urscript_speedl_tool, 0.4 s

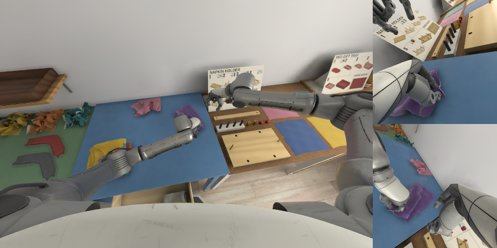R 159 538 517, 0 100 0, -71 0 71, 27, tips 14 21 134, 16 81 136, 7 47 80, -11 44 71. L 61 704 447, 2 100 3, -61 4 -79, 1, tips 17 -38 133, 17 -63 134, 7 -48 70, -11 -45 63. Base. Head 0 54. Camera 1501, 0 81 58, 100 0 0

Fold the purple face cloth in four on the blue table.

speedl(in_tool([0.000, 0.000, 0.000, 0.00, 0.00, 0.00]), a=5) # right
rq_move(189) # right
set_thumb([0.000, 0.000, 0.000]) # right
set_index([0.000, 0.000, 0.000]) # right
set_middle([0.000, 0.000, 0.000]) # right
set_ring([0.000, 0.000, 0.000]) # right
speedl(in_tool([0.000, -0.003, 0.001, 0.00, 0.00, 0.00]), a=5) # left
rq_move(232) # left
set_thumb([0.000, 0.006, 0.002]) # left
set_index([-0.002, -0.010, 0.004]) # left
set_middle([0.000, 0.002, 0.020]) # left
set_ring([0.000, 0.004, 0.019]) # left
set_base([0.000, 0.000, 0.000])
set_head([0.00, 0.00])
